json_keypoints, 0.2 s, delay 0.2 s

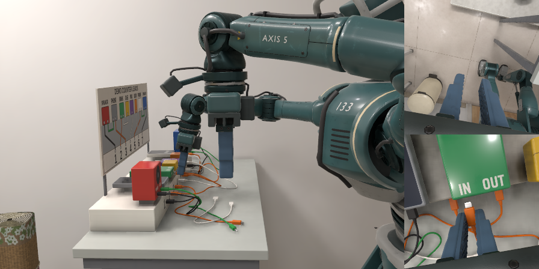R 530 -290 96, 21 1 -98, 0 -100 -1, 12. L 364 330 242, 0 0 -100, 0 -100 0, 22. Base. Camera 336 993 392, 10 -99 -14, -100 -9 -3
{"right": {"points": [504.8, -290.6, 212.9, 530.4, -273.9, 95.8, 530.5, -305.8, 95.6]}, "left": {"points": [364.0, 329.8, 361.7, 364.3, 308.9, 241.7, 364.2, 350.4, 241.7]}, "base": [0.0, 0.0, 0.000]}

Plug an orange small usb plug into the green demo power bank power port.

{"right": {"points": [512.9, -292.0, 212.9, 538.5, -281.2, 95.7, 538.6, -301.2, 95.6]}, "base": [0.2, 0.0, 0.000]}
